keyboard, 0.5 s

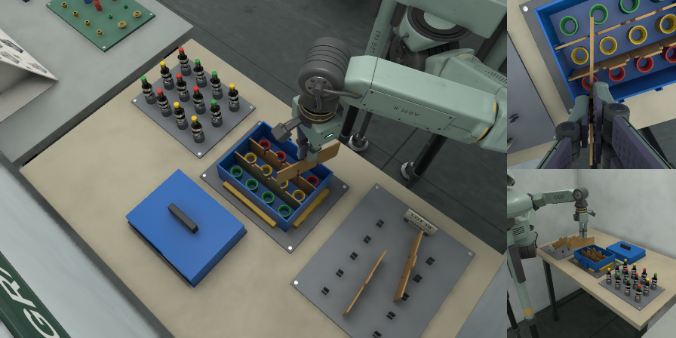R 97 719 423, 1 100 1, -47 0 88, 2. Base. Camera 890, -2 88 47, 100 2 0

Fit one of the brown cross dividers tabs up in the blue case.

> a59 w18 q17 x2
